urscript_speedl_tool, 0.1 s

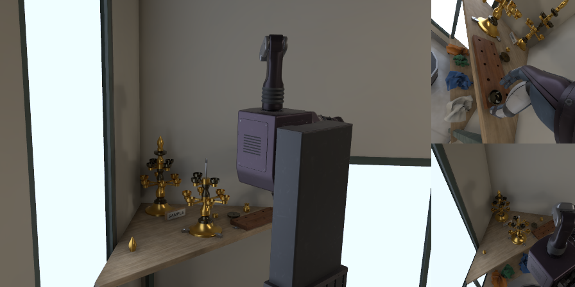R 309 631 1888, 0 100 0, -100 0 3, 50, tips 12 8 104, 20 70 105, 5 70 106, -9 34 55, -18 33 50. Base. Camera 704, 0 20 98, 100 -2 0

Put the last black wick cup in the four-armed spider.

speedl(in_tool([-0.015, 0.022, 0.058, 0.00, 0.00, 0.00]), a=5)
rq_move(97)
set_thumb([0.000, 0.000, 0.000])
set_index([0.000, 0.000, 0.000])
set_middle([0.000, 0.000, 0.000])
set_ring([0.000, 0.000, 0.000])
set_little([0.000, 0.000, 0.000])
set_base([0.000, 0.000, 0.00])
